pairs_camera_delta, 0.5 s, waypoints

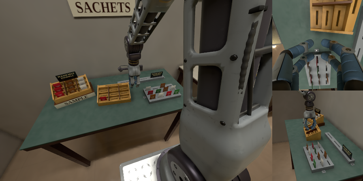R -15 -41 610, -1 73 68, -23 -67 71, 15, tips 18 -16 146, 18 16 146, -18 15 146, -18 -16 146. Camera 527, 0 -74 -68

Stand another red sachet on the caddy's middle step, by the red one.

position x=+112 y=-5 z=+26 rotation rx=-0.1 ry=-1.0 rz=-1.7 grip=-1 thumb thumb_x=+0 thumb_y=+0 thumb_z=+0 index index_x=+0 index_y=+0 index_z=+0 middle middle_x=+0 middle_y=-1 middle_z=+0 ring ring_x=+0 ring_y=+0 ring_z=+0
